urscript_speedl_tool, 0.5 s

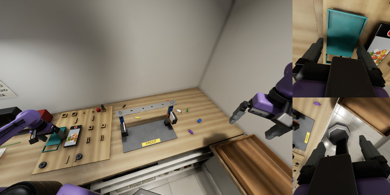R 363 326 197, 0 100 0, 84 0 -55, 94. L -584 641 311, 0 100 0, 98 0 19, 94. Base. Camera 684, 0 69 73, 100 0 0

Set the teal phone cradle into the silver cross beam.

speedl(in_tool([0.000, 0.000, 0.000, 0.00, 0.00, 0.00]), a=5) # right
rq_move(0) # right
speedl(in_tool([-0.001, 0.001, 0.004, 0.00, -0.01, 0.00]), a=5) # left
rq_move(110) # left
set_base([0.000, 0.000, 0.000])
